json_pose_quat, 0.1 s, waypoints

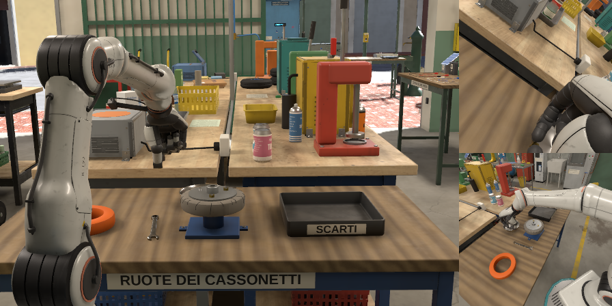R 643 303 146, 3 2 -100, 84 54 3, 0, tips 23 53 155, 26 81 157, 9 63 92, -14 60 81, -31 58 74. Base. Camera -445 -710 523, 80 56 -22, 57 -82 -2
{"arm": {"position": [0.643, 0.303, 0.146], "rotation": [0.006, 0.480, 0.877, 0.016], "gripper": 0.000, "thumb": [0.023, 0.053, 0.155], "index": [0.026, 0.081, 0.157], "middle": [0.009, 0.063, 0.092], "ring": [-0.014, 0.060, 0.081], "little": [-0.031, 0.058, 0.074]}, "base": [0.000, 0.000, 0.000]}

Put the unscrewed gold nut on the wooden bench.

{"arm": {"position": [0.648, 0.399, 0.106], "rotation": [0.008, 0.477, 0.879, 0.023], "thumb": [0.024, 0.056, 0.153], "index": [0.027, 0.077, 0.155], "little": [-0.030, 0.058, 0.075]}}
